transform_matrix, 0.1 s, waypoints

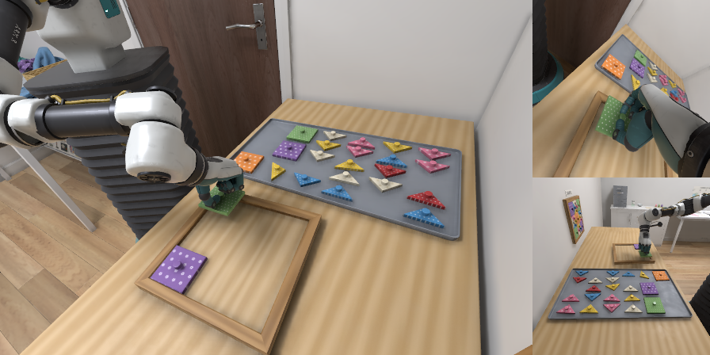R 385 -459 52, 0 0 -100, 50 87 0, 4, tips 17 32 106, 18 58 108, 6 43 69, -10 41 62, -21 40 56. Base. Camera 527 -853 440, -8 76 -65, 99 1 -11
matrix: -0.865 0.502 0.001 0.385 0.502 0.865 0.000 -0.459 0.000 0.001 -1.000 0.052; gripper: 0.004; thumb: 0.017 0.032 0.106; index: 0.018 0.058 0.108; middle: 0.006 0.043 0.069; ring: -0.010 0.041 0.062; little: -0.021 0.040 0.056
base: 0.000 0.000 0.000

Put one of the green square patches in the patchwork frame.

matrix: -0.867 0.499 -0.001 0.382 0.499 0.867 -0.002 -0.468 0.000 -0.002 -1.000 0.036; gripper: 0.002; thumb: 0.017 0.033 0.105; index: 0.018 0.055 0.106
